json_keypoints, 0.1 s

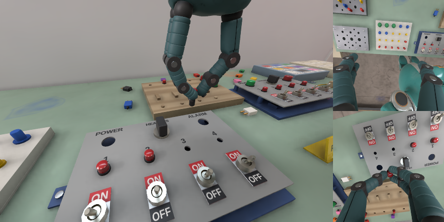R 343 -122 116, 1 0 -100, 17 99 0, 2, tips 0 -10 145, 12 8 147, -12 10 147. L 306 315 391, 0 0 -100, 0 -100 0, 126, tips 0 75 145, 12 -74 147, -12 -74 147. Base. Head -18 33. Camera 193 -27 184, 80 -26 -55, -30 -95 0
{"right": {"points": [341.5, -122.2, 236.2, 341.0, -133.0, 116.2, 344.7, -111.4, 116.3], "thumb": [0.0, -10.2, 145.4], "index": [11.5, 8.3, 146.6], "middle": [-11.5, 9.5, 146.8]}, "left": {"points": [305.6, 314.6, 511.1, 305.9, 241.7, 391.0, 306.0, 387.8, 391.2], "thumb": [0.0, 75.1, 145.4], "index": [11.5, -74.1, 146.5], "middle": [-11.5, -74.1, 146.5]}, "base": [0.0, 0.0, 0.000], "head": [-0.309, 0.577]}

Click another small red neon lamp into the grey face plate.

{"right": {"points": [309.4, -104.7, 221.2, 309.2, -114.2, 101.2, 310.0, -94.2, 101.3], "thumb": [0.0, -5.6, 143.1], "index": [11.5, 6.2, 145.3], "middle": [-11.5, 5.3, 145.4]}, "left": {"points": [305.7, 314.8, 511.0, 306.0, 241.9, 390.9, 306.2, 388.0, 391.1]}, "base": [-0.1, 0.0, 0.000], "head": [-0.309, 0.574]}
